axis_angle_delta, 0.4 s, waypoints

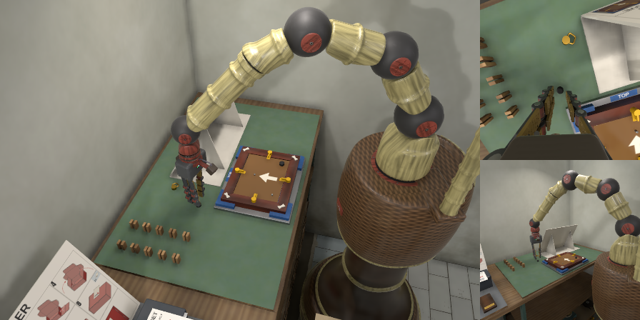R 682 -17 61, -1 0 -100, -59 -81 1, 26. Base. Camera 576 845 1035, -3 -72 -69, -100 7 -3

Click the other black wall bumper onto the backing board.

position: 0.0 -0.1 -3.1; rotation: -0.16 -0.98 0.10 1.0
base: 0.0 0.0 0.0
